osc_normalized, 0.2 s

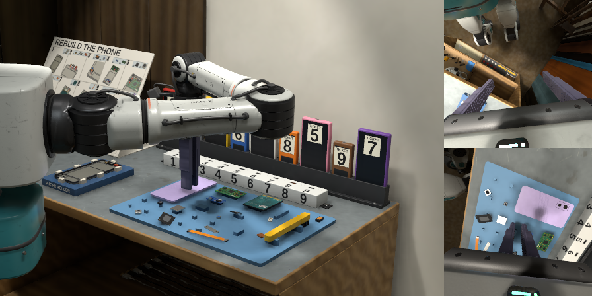R 369 -398 65, 1 0 -100, 87 -48 1, 16. L 337 159 180, 0 0 -100, 0 100 0, 128. Camera -1168 -424 639, 95 -3 -31, -3 -100 1

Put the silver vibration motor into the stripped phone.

[-0.225, -0.209, 0.000, -0.002, 0.000, 0.050, 0.75, 0.000, 0.000, 0.000, 0.000, 0.000, 0.000, -1.00]
